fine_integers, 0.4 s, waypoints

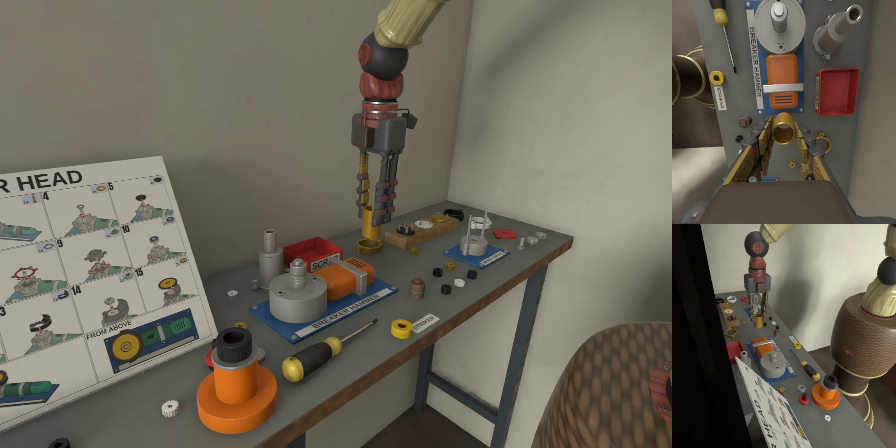R 548 -282 149, 0 0 -100, 96 -27 0, 34. Camera 212 401 411, 49 -80 -36, -85 -53 3
54798,-28177,14916,24991,18959,26,3395

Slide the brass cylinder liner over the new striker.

59484,-11737,16555,25049,19009,55,2054
